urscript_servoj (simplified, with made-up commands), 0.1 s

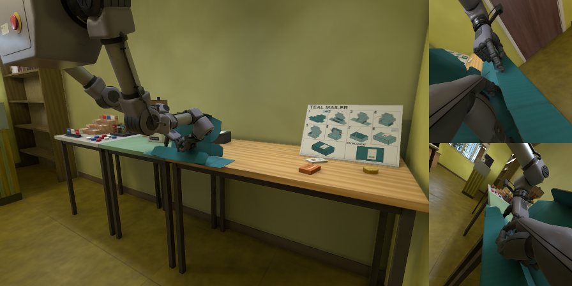R joints 15 -7 77 43 -74 -73, 516 -64 809, 9 25 -96, 36 90 26, 0, tips 33 78 95, 26 110 121, 5 40 64, -11 38 59, -27 37 55. L joints 39 -8 42 32 -73 -91, 579 77 795, 7 -2 -100, -6 100 -2, 96, tips 15 12 123, 26 -106 124, 5 -107 125, -16 -106 122, -40 -102 103. Torso joints 692. Base. Camera -335 -777 1110, 83 52 -21, 53 -85 -2
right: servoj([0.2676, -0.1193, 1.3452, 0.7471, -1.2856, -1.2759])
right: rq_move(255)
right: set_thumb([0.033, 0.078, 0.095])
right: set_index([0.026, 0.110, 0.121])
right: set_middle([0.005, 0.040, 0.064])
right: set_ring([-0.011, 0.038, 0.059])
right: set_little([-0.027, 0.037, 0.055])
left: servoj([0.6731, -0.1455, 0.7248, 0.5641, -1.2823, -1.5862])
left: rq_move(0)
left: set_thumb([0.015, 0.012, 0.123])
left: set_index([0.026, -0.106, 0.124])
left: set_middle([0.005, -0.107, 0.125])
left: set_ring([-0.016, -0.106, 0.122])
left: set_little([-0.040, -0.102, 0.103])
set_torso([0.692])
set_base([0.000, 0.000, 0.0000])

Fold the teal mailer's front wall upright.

right: servoj([0.3221, -0.1156, 1.2329, 0.7422, -1.2448, -1.3083])
right: set_index([0.027, 0.111, 0.121])
left: servoj([0.6670, -0.1505, 0.7004, 0.5298, -1.2755, -1.5845])
left: rq_move(31)
left: set_thumb([0.014, 0.008, 0.124])
left: set_index([0.026, -0.106, 0.125])
left: set_middle([0.005, -0.092, 0.128])
left: set_little([-0.039, -0.101, 0.103])
set_torso([0.691])
set_base([0.000, 0.000, -0.0001])
